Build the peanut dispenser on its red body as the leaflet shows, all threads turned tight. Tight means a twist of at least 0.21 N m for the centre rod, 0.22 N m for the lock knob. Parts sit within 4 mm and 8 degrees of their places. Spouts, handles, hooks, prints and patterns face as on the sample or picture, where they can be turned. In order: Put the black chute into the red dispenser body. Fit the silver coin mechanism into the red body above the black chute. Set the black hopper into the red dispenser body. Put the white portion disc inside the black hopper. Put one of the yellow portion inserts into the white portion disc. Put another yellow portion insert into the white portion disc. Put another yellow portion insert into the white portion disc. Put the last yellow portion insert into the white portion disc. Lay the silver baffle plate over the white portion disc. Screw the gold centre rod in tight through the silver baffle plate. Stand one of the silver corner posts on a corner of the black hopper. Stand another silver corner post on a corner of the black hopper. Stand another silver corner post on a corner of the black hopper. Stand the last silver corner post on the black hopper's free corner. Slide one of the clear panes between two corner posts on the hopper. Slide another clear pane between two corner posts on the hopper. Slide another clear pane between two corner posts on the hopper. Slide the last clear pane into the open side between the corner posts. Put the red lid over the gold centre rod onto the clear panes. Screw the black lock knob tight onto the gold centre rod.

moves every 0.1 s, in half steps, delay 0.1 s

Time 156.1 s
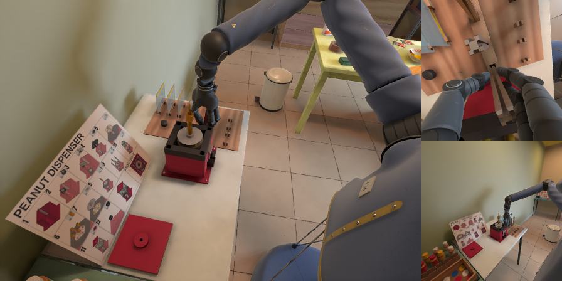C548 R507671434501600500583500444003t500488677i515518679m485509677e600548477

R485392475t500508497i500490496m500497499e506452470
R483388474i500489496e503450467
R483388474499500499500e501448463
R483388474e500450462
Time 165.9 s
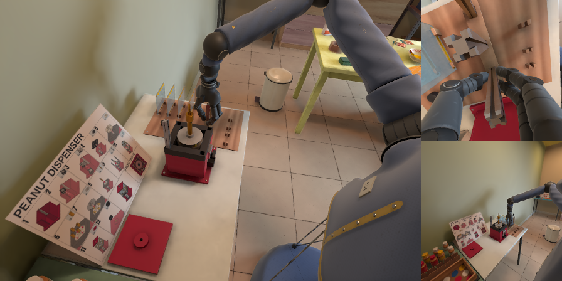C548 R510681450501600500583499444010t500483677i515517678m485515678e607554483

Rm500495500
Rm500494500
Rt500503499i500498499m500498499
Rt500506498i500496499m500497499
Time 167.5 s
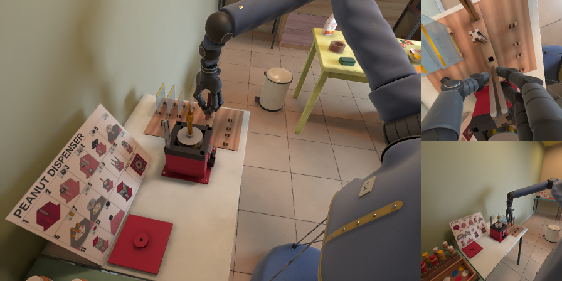C548 R510660445500600500583500443003t500486676i515516678m485506677e610543478

R498396460499500499500e504454469
R497396456e504448463
R496400451e502428445
R496406439499500499500e499428439
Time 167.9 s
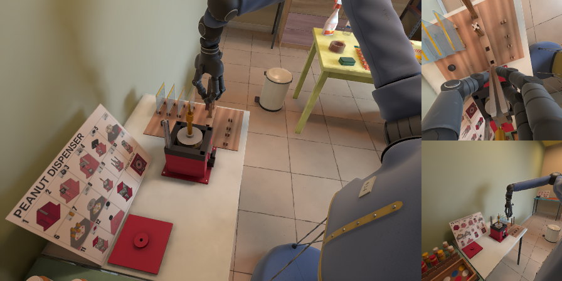C548 R509635436501600499582499443003t500486676i515516678m485506677e613526467

R494424424e488452451
R493444410499502499500i500490496e477472460
R493468401e467482465
R492484393499500499500e460490469
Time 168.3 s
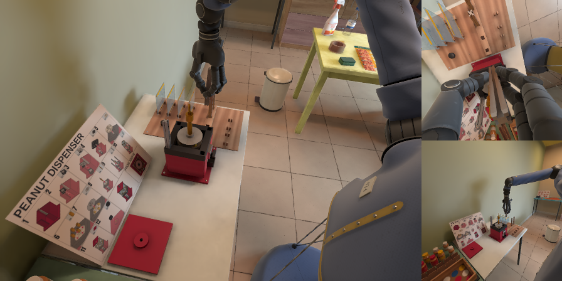C548 R508622422501600499582498443003t500486676i515516678m485506677e611519459

R492500390497500497500e455498472
R492512390e451504474
R493534401e447516484
R495554414497502500500e446528494
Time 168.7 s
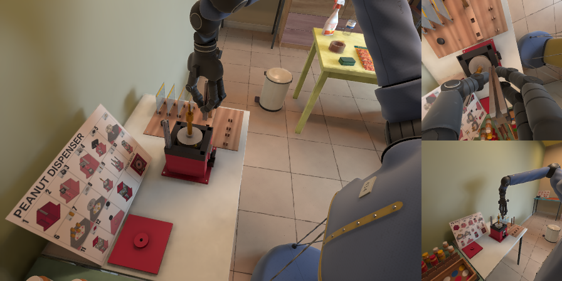C548 R506621399503600498581497442002t500486676i515516678m485506677e601517452

R497566438e451536504
R498568460e458538508
R499558477497500500500
R501544487
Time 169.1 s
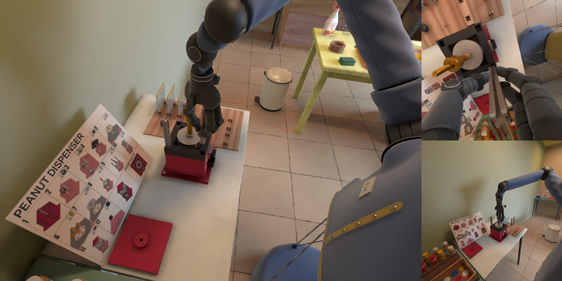C548 R505635385503600498581496441002t500486676i515516678m485506677e591522450

R501532496
R501524496
R500512497
hold
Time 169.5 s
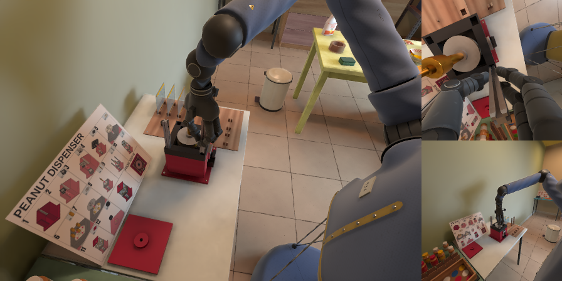C548 R505643384503600496581495442002t500486676i515516678m485506677e587527452

Ri500490496m500499500
hold
hold
hold
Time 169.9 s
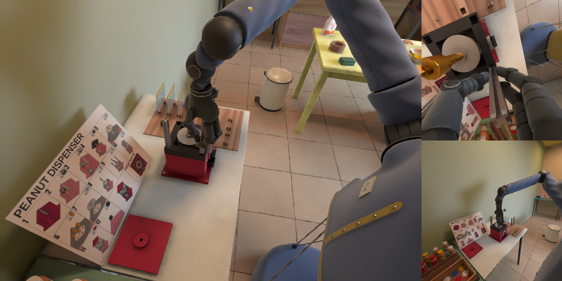C548 R505643384503600496581495442003t500486676i515516678m485507677e587527453

hold
R501500496501502499500
R501504496503504497500
R500506497506504497500
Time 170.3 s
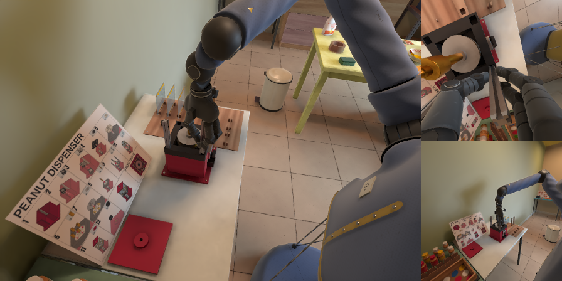C548 R505644384504600497580495441003t500486676i515516678m485507677e587527452

R500506497
R501506499
R501508499500502500500
R501508499
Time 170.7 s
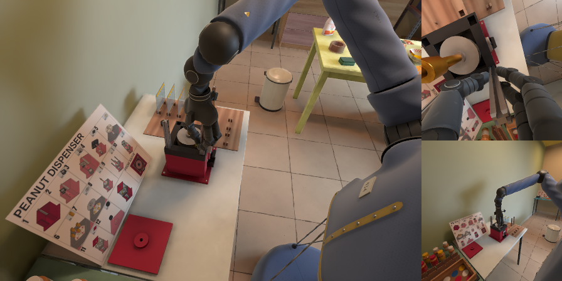C548 R505646384505600499579495440003t500486676i515516678m485506677e585527451

R500508497500500500500
R500506497
R501506496
R503508497
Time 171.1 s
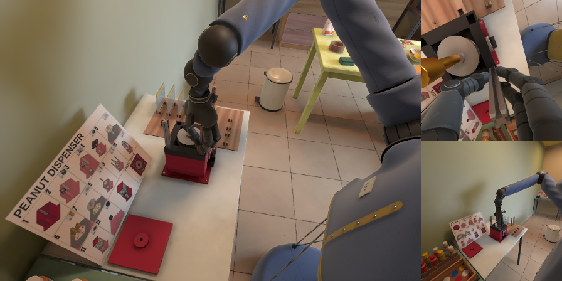C548 R504648384505600498579495439003t500486676i515516678m485506677e584529451

R501508499e496504502
R501508499e497504500
R501506496
R503504497
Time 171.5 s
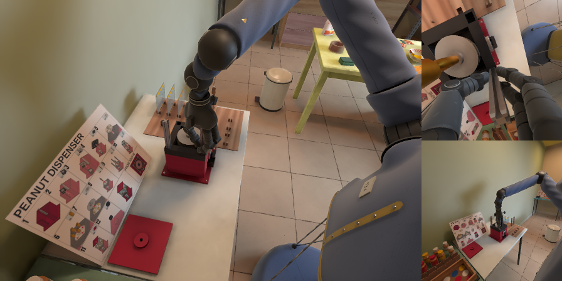C548 R505650384505600498579495439003t500486676i515516678m485506677e583529451

R501500499
hold
hold
R500498497500498500500t500503499i500494498m500499500
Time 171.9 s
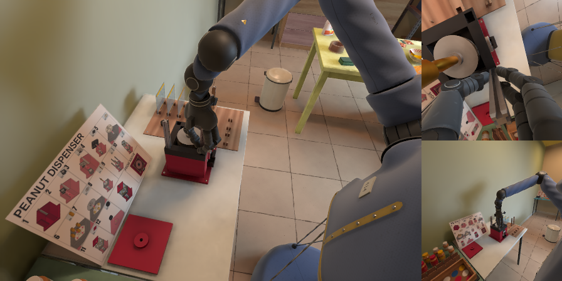C548 R505651384505600498579495439003t500486676i515516678m485506677e583530452

R500498497500496500500t500499500i500499500m500499500
Rt500498500i500502500m500502500
R503492497t500497500i500503500m500503500
R503478497t500497500i500504500m500505500
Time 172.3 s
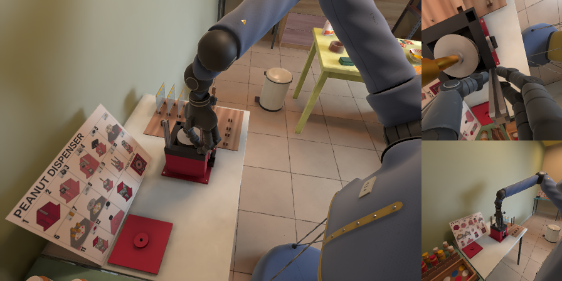C548 R505651384505600498580495441005t500484676i515517678m485507677e583530451

R500458497t500492500i500508500m500513500
R500436497500502500500t500485500i500515500m500522501
R500418497t500484500i500514500m500522501e528460485
R501410499i500509500e532456480
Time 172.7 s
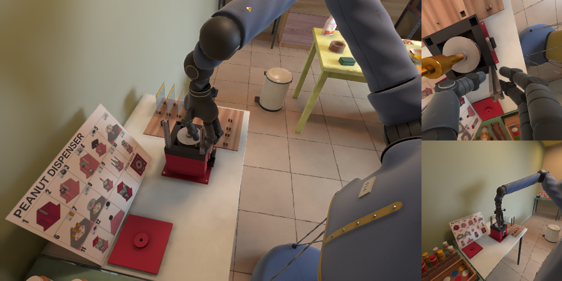C548 R505641384505600498580495440029t500473676i515528678m485522678e586526451

R501410501e532458480
R502408513
R504410531e543458485
R508422553501500501500e560446479
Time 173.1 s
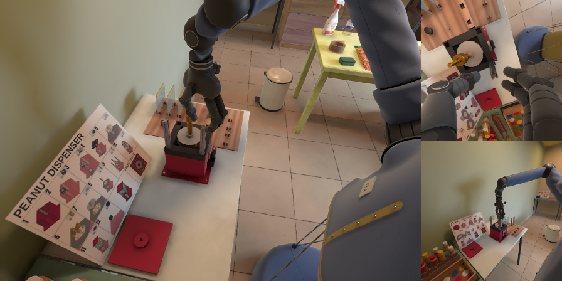C548 R505619388505600498580495440046t500465676i515533678m485533678e596514446

R511436575e564452486
R511456589501500501500e554478506
R512476600e543498521
R511490604501498501500e537504528
